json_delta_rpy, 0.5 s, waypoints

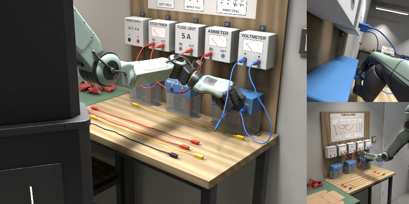R 259 -686 97, -11 -54 -83, -84 -40 37, 0, tips 20 42 129, 24 68 132, 8 54 76, -14 52 68. Base. Camera -955 -41 592, 91 -26 -33, -27 -96 0

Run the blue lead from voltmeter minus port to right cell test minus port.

{"arm": {"position": {"x": -9.0, "y": 25.8, "z": 11.1}, "rotation": {"roll": 1.3, "pitch": 0.8, "yaw": 1.7}, "grip": 0.05, "thumb": {"thumb_x": 0.1, "thumb_y": -4.8, "thumb_z": -0.8}, "index": {"index_x": -0.2, "index_y": 4.7, "index_z": -0.8}, "middle": {"middle_x": 0.0, "middle_y": 0.0, "middle_z": 0.1}, "ring": {"ring_x": 0.0, "ring_y": 0.0, "ring_z": 0.1}}, "base": {"forward": 0.2, "left": 0.0, "turn_left": 0.0}}
